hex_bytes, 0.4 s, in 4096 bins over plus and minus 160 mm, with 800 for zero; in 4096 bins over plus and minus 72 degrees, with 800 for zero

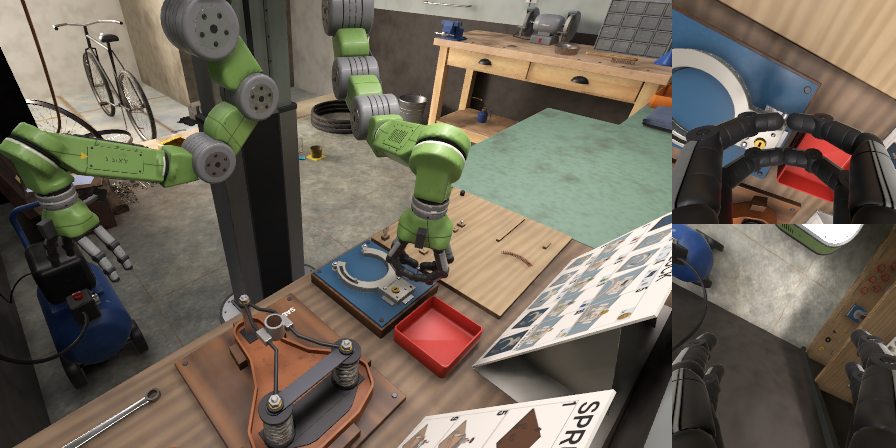R -502 520 583, 0 100 0, 96 0 -28, 126, tips 18 -74 147, 18 74 147, -18 74 147, -18 -74 147. L 159 493 528, 0 100 2, 92 1 -38, 2, tips 19 10 131, 18 -8 132, -18 -6 130, -18 6 130. Base. Camera 1365, 1 58 82, 100 -1 0

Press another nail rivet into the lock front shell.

8008008008008008000008008008008008008008008008008008008006DD7D88897FB7FA784FFF800800800800800800800800800800800800800800800
